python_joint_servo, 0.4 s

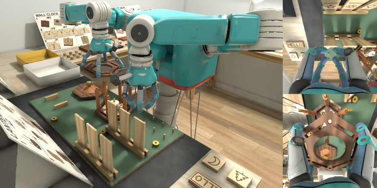R joints 98 31 -65 99 100 -98 133, 393 -25 199, 0 -1 -100, 71 -70 0, 126, tips 0 -80 119, 81 0 118, 0 81 118, -81 0 118. L joints 101 70 -85 101 -72 87 7, 467 276 197, 0 1 -100, 72 -70 0, 24, tips 0 19 124, 19 0 123, 0 -19 123, -19 0 123. Torso joints 381. Base. Camera 836 662 524, -61 -63 -48, -73 68 2
right.servo_j([1.707, 0.546, -1.132, 1.726, 1.747, -1.715, 2.327])
right.gripper.move(0.126)
right.move_thumb(0.000, -0.080, 0.119)
right.move_index(0.081, 0.000, 0.118)
right.move_middle(0.000, 0.081, 0.118)
right.move_ring(-0.081, 0.000, 0.118)
left.servo_j([1.767, 1.216, -1.487, 1.771, -1.254, 1.522, 0.124])
left.gripper.move(0.024)
left.move_thumb(0.000, 0.019, 0.124)
left.move_index(0.019, 0.000, 0.123)
left.move_middle(0.000, -0.019, 0.123)
left.move_ring(-0.019, 0.000, 0.123)
torso.move(0.381)
base.move(0.000, 0.000, 0.000)

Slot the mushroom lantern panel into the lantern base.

right.servo_j([1.699, 0.508, -1.145, 1.743, 1.731, -1.694, 2.375])
right.move_thumb(0.000, -0.069, 0.123)
right.move_index(0.063, -0.002, 0.125)
right.move_middle(0.000, 0.063, 0.125)
right.move_ring(-0.063, -0.002, 0.125)
left.servo_j([1.767, 1.216, -1.487, 1.771, -1.254, 1.521, 0.125])
